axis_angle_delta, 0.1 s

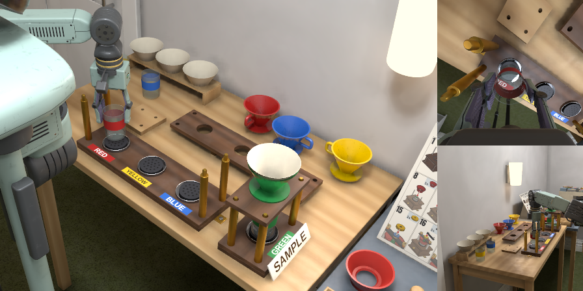R 505 110 120, 0 0 -100, 55 -83 0, 55. Base. Camera -180 -765 906, 62 48 -62, 65 -76 6

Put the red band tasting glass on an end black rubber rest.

position: 0.0 0.1 -1.2; gripper: 5.1
base: 0.0 0.0 0.0
